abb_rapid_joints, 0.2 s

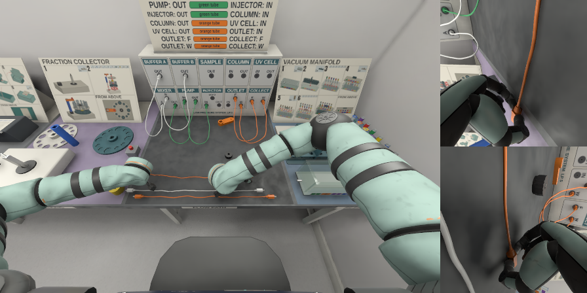R joints 86 24 -106 107 101 -135 141, 396 -123 853, -9 -71 -70, 99 1 -13, 4, tips 15 27 90, 15 49 91, 6 37 54. L joints 40 66 -64 121 54 -120 90, 415 367 855, -10 71 -70, -99 -1 13, 4, tips 15 -25 91, 17 -46 91, 6 -37 55. Torso joints 270. Base. Head 0 46. Camera 122 1 1391, 62 0 -78, 0 -100 0
T_ROB_R: MoveAbsJ [86.1,24.0,-105.7,107.0,100.5,-135.4,141.0], vmax, fine, tool0;
T_ROB_R: g_MoveTo 3.7;
T_ROB_R: Set_thumb [14.8,26.8,90.2];
T_ROB_R: Set_index [15.2,49.3,91.0];
T_ROB_R: Set_middle [5.6,37.0,54.5];
T_ROB_L: MoveAbsJ [40.1,65.9,-63.6,120.9,53.5,-119.6,90.0], vmax, fine, tool0;
T_ROB_L: g_MoveTo 4.0;
T_ROB_L: Set_thumb [15.1,-25.2,90.8];
T_ROB_L: Set_index [17.3,-46.5,91.5];
T_ROB_L: Set_middle [5.6,-37.1,55.5];
Set_torso [269.9];
Set_base [0.0,0.0,0.0];
Set_head [0.1,45.9];

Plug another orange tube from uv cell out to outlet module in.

T_ROB_R: MoveAbsJ [87.0,24.4,-105.4,107.9,101.9,-136.0,141.6], vmax, fine, tool0;
T_ROB_R: g_MoveTo 0.0;
T_ROB_R: Set_thumb [14.9,29.8,89.2];
T_ROB_R: Set_index [15.3,45.4,89.5];
T_ROB_R: Set_middle [5.6,37.0,54.4];
T_ROB_L: MoveAbsJ [40.3,66.2,-63.1,121.7,54.8,-120.5,90.0], vmax, fine, tool0;
T_ROB_L: g_MoveTo 0.0;
T_ROB_L: Set_thumb [15.5,-32.4,87.6];
T_ROB_L: Set_index [17.5,-39.0,87.4];
T_ROB_L: Set_middle [5.6,-37.1,53.7];
Set_torso [269.1];
Set_base [-0.1,0.0,0.0];
